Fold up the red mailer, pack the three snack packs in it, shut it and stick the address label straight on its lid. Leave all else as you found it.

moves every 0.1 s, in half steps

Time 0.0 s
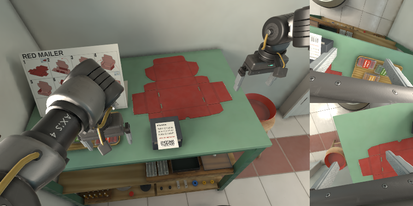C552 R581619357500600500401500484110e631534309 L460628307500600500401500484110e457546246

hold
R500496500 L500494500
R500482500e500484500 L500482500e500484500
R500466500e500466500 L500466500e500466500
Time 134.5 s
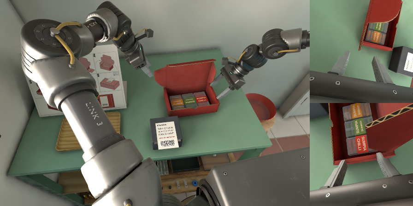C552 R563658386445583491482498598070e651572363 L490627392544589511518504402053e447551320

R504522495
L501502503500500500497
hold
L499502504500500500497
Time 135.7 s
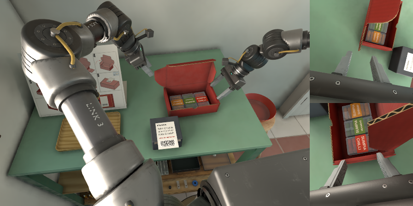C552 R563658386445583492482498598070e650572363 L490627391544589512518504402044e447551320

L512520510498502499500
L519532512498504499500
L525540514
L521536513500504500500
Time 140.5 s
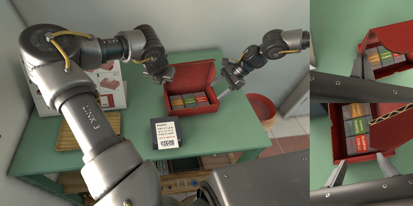C552 R563659386445583492482498598070e650572363 L502636385516587546594501465002e445554320

L492500506499520502522
L491488495500510500500
L487474488503512497530
L479474493510530488500
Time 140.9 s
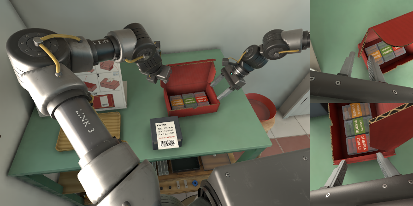C552 R563659386445583492482498598070e650572363 L501633384521587544589502454038e440554316

L472488508515550478500
L467510525523570467500
L467524538527584460500
L465532544531590459500
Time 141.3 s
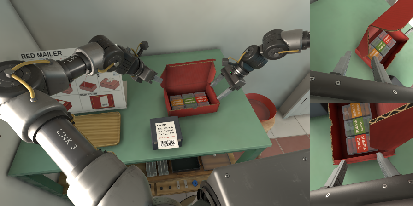C552 R563659386445583492482498598070e650572363 L495633387556574538560496420048e427566307

L468530542531586459500
L490524532524566470500
L518516524515542479500
L542508519507520490500
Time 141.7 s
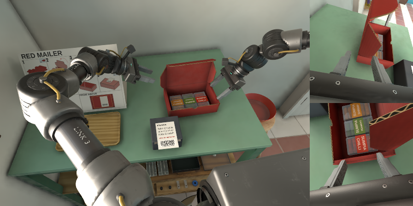C552 R563659386445583492482498598070e651572363 L492637393582554516517503402048e433578315

L552506514
L553502506
L549502498
L547502498
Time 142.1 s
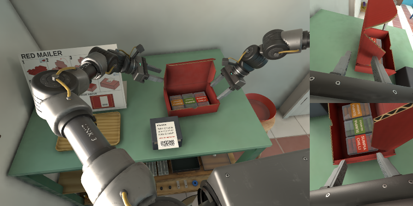C552 R563659386445583492482498598070e650572363 L502638394584553514514504401048e436580318

L546502500500500500496
L545502503
L544502505
L542504505498498499496
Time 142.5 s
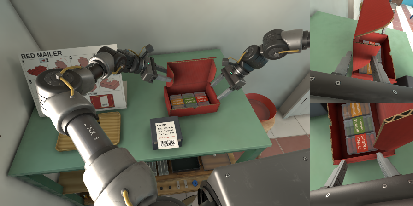C552 R563659386445583492482498598070e650572363 L510638394584553514514504401044e438580320

L537504507
L524502512500500500496
L511500518
L502500520500500500496
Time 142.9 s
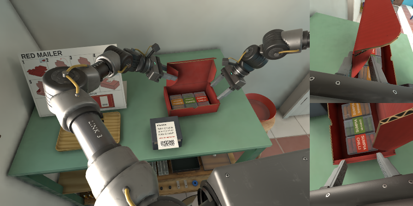C552 R563659386445583492482498598070e650572363 L516638395584553514514504401036e441581323

L499502516
L498502512500498500496
hold
L501502504500500500496
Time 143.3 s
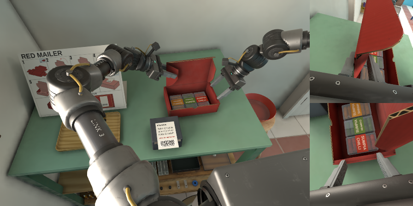C552 R563659386445583492482498598070e650572363 L516638397584553514515504401028e442581324

hold
L501502503500500500496
hold
L501502503500500500496
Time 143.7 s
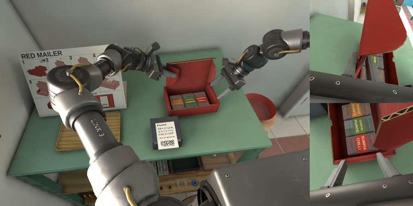C552 R563659386445583492482498598070e650572363 L516638397584553514515504401021e442581324

hold
L499502504500500500496
hold
L499502504500500500496
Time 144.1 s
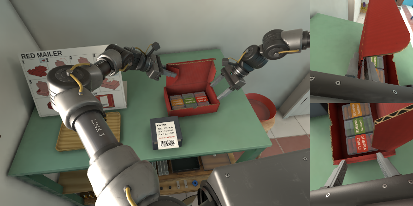C552 R563659386445583492482498598070e650572363 L516638397584553514514504401014e443581324

hold
L499502502500498500497
hold
L501502504500498500500
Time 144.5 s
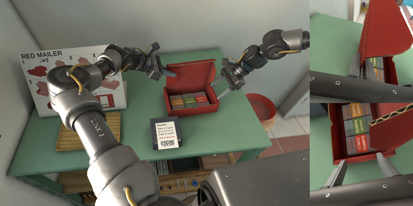C552 R563659386445583492482498598070e650572363 L516638397584553514514504401008e442581324

hold
hold
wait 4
L502502501500498500510
L505502497500498500526
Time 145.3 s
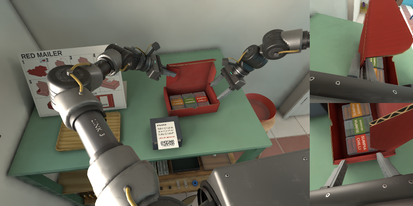C552 R563659386445583492482498598070e650572363 L516638397584553513514503401012e443581324

L505502491
L504504487500498500526
L502504482
L498504480500500500522
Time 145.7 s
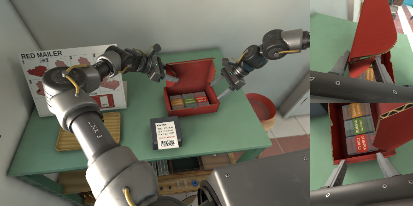C552 R563659386445583492482498598070e650572363 L517638394584553514515504401052e440581322

L490502478
L479502479
L457502483
L440500490499500502496
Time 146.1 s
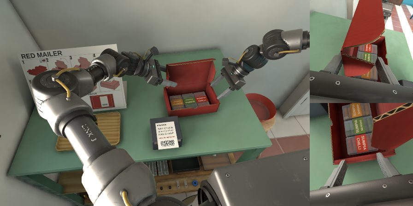C552 R563659386445583492482498598070e650572363 L513638389584553514515504401070e435580318

L434484498496500513500e488452486
L439464506493500529500
L467436517491500550496
L492420525486500565500
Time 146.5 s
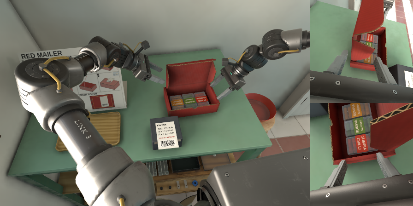C552 R563659386445583492482498598070e650572363 L502631389573567512514503401062e437566317

L507406531486500573496
L511408533486498573500
L531422535489498562500
L557450532492498546500e672450539
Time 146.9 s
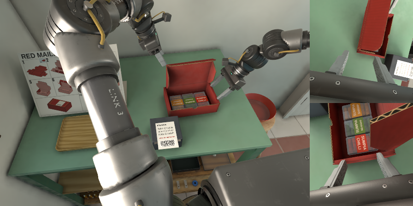C552 R563659386445583492482498598070e650572363 L504613395536593506514501401058e466539325

L592486533494500527500
L613510533
L602520528499500504497
L574518519
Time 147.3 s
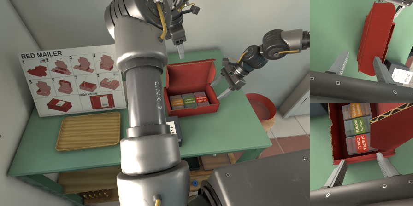C552 R563659386445583492482498598070e650572363 L524613401524597503515499401058e492540332

L536510511
L513504506
hold
hold
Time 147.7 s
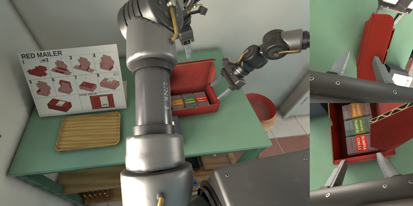C552 R563659386445583492482498598070e650572363 L528613402524597503515500401055e496542333

hold
hold
hold
L501512498
L500522494
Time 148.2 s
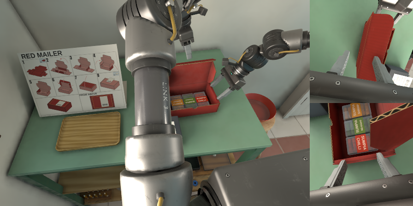C552 R563659386445583492482498598070e650572363 L528614401524597504515500401055e495542333

L500526492
L501524490
L502522486502498501500
L502520482504498501500
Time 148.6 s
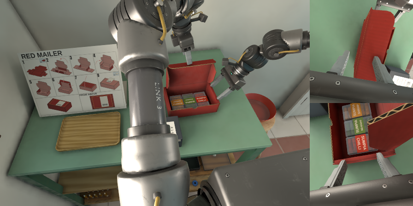C552 R563659386445583492482498598070e650572363 L529619398524597504515501401055e491542333

L502520482506498500500
L503524484508498500500
L502528486510498501500
L502528486514498502500
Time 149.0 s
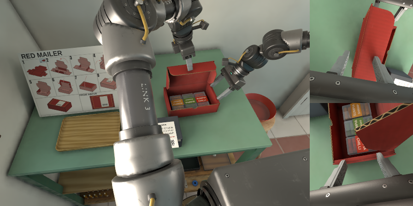C552 R563659386445583492482498598070e650572363 L529623394523597511517507402055e483542332

L500528485516496503500
L501528484518496503500
L503530478518494503500
L502532473520494502500
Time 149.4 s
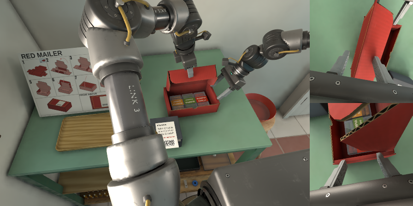C552 R563659386445583492482498598070e650572363 L530627390520595522519518404055e476542330

L504536468520496502500
L505538464520496502500
L505542464518496503500
L504544466518494503500
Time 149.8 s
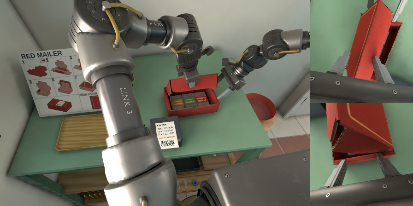C552 R563659386445583492482498598070e650572363 L531634382518591537522533408055e470543329

L503546471516496503500
L501546475516496503500
L502546482512496502500
L500546485510496503500
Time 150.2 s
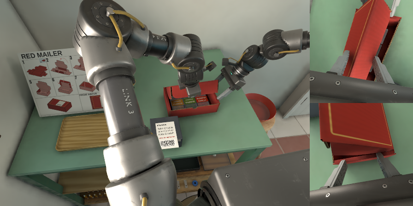C552 R563659386445583492482498598070e650572363 L532642376516587546524542413055e471547331

L501544490508498502500
L500540492506498502500
L500540494
R501520496 L499536496
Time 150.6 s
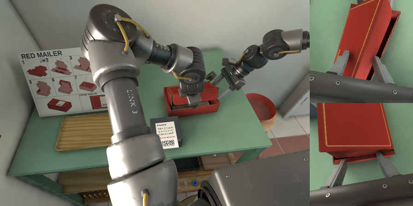C552 R563659386445583492482498598070e650572363 L532649373514585550525546415056e472551333

L499532497
L501528498494502500500
L506520494488504498500
L510514488482504498500
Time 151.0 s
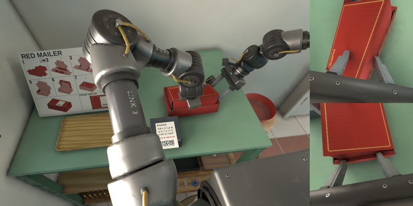C552 R563659386445583492482498598070e650572363 L533652372516587546524542412056e472554334

L512514481480504498500
L508518473478506497500
L506522473478506495500
L503524478480504496500
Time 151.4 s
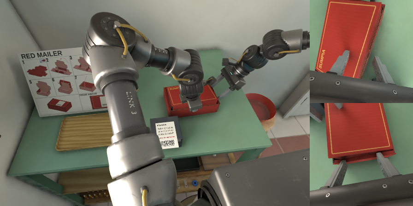C552 R563659386445583492482498598070e650572363 L534655367519592533521529407056e471556334

L501526484482504497500
L500526492486504498500
L499522497490502499500
L499514502494502500500
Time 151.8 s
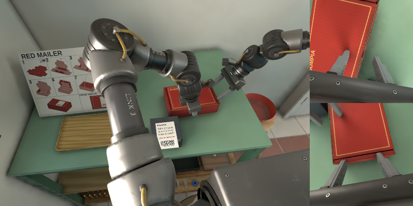C552 R563659386445583492482498598070e651572363 L534659365520594526520522405055e470559335

L499508502
L499504502498500499500
hold
hold
R509506499 L499480502
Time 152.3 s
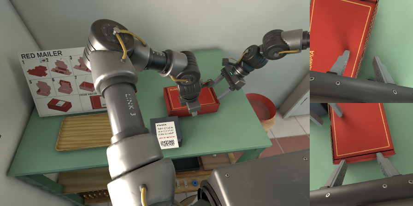C552 R563659386445583492482498598070e650572363 L534660365521595525520521404055e470560335

R519490500 L499456502
R532464504 L499440504
R539438508e533454483 L500446500e500454485
R536442507e530456484 L501464498e503468490
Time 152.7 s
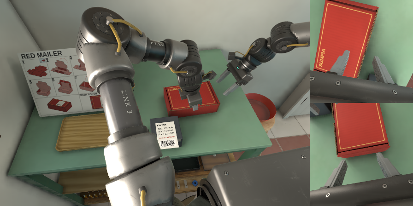C552 R570651387447584490482500598070e655567361 L534649365521595524520520404055e469552332

R522462503
R511484504
hold
hold
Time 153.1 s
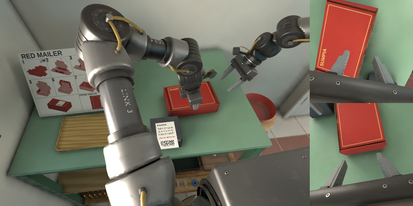C552 R572648387447584490482500598070e657564360 L534649365521595524520520404055e469551332

hold
hold
L500500500
hold
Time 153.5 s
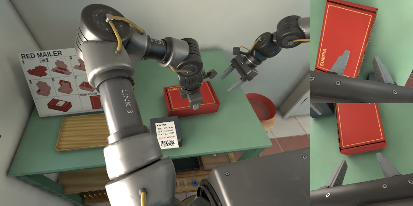C552 R572648387447584490482500598070e657564360 L534649365521595524520520404055e469551332

R500500500 L501500498
R501498498
hold
hold
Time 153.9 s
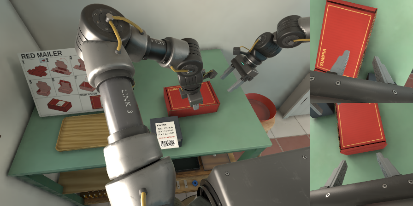C552 R572647387447584490482500598070e657564360 L534649365521595524520520404055e470551332

hold
B499500499
L500500500 B495500492
B487500477
L503498499 B477501460
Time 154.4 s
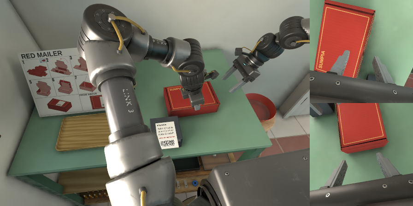C552 R575648385447584491484501599070e661564355 L537649364521595524517520404055e472551332

R506498494 L506496495 B469502444
L508496494 B463502434
R506498495 B459503429
B457503427
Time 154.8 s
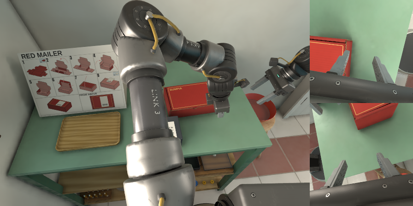C552 R603648367446584501502500600070e681564323 L562648353525595520500520402055e491551333

R498500499500502500500 B458503428
R499498497 B463502438
B469502448
R497500503 B478501462
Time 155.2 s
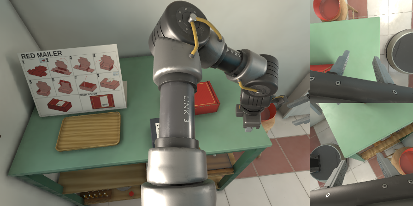C552 R626647342447584512521500598070e695564285 L583648336528595515482521404055e511551330

R496502507 B487501478
L496502505
R494502506500498500500 L494502506
hold
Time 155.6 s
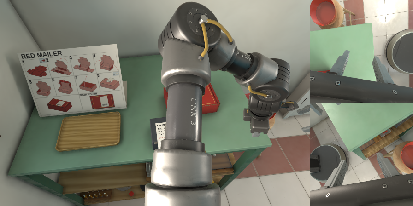C552 R630647337447584513525500597070e697564277 L587648332529595514479520404055e514551329

hold
hold
hold
hold
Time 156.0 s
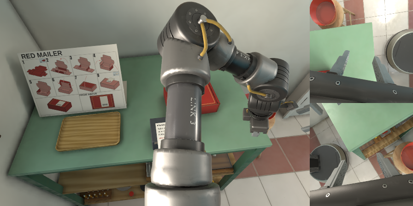C552 R630647337447584513524500597070e697564277 L586648333529595514479520404055e514551329

hold
R500500500
L501500498
R493498496499502502496 L496498505500500500496
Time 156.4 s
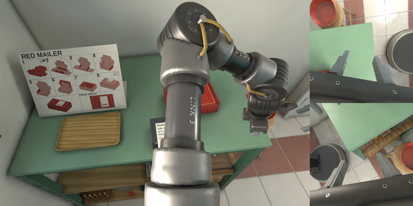C552 R630647337447584513524500597070e697564277 L586649333529595514478520404055e514551329

R456498486490514514500 L475492532503498503500
R414498473477526528496 L453486565506496506500
R382498463467536538496 L433480588508494507496
R368494459464542543496 L426476598510494509500
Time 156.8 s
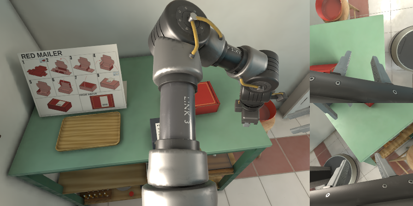C552 R615647333436576512537517591062e697571278 L579646344525595518480523405047e507549329

R364492458463544545496 L422476602510494509496
R362492457462544547496e490582514 L424474604512494510500e463482491
R364494460462544547496e480586517 L424476602512494510496e469486492
R364492460462544547496 L424474604512494510500e467504498
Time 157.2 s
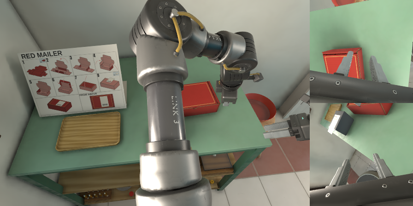C552 R589646325420557516551552568054e695587281 L563641364518595525482528406039e499546327

R364492460462544547496 L421476605512494510496e468514503
R365492462462544547496 L422476603512494510500
R365492462462544547496 L424476602512494510496e487510502
R369494464463544545496 L429476595512494510500e490516505
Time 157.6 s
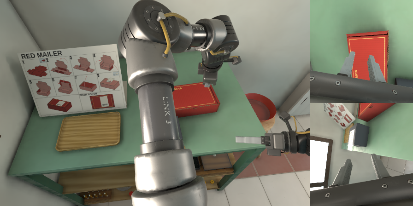C552 R565645318412539527547579540046e685608285 L549637382512594532483533407031e494548328

R370494462465546546496 L443482575508496507496e496514505
R371496464465546546496 L461488551506498506500e501506503
R373498465463544545496 L482492526503498503496
R377504470466542542496
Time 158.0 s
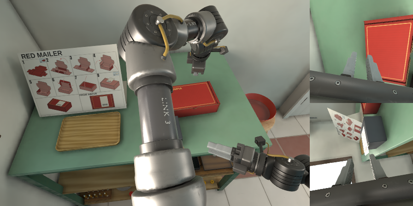C552 R536644311415519549523597501038e660638282 L539634396506593537484537409023e494550328

R387522486472534535496e343624426 L501498498502500501496
R399540500480526525496e363584435 L501500498
R428544515490516514496e408542459 L500500500500500500496
R455540517496508507497e444522476
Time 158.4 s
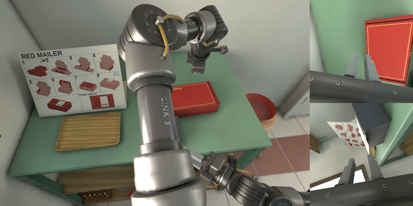C552 R516650310422513561503598483030e634656270 L539633396506593537484538409015e493550328

R481524513 L502500501500500500496
hold
L500498500500500500497
hold
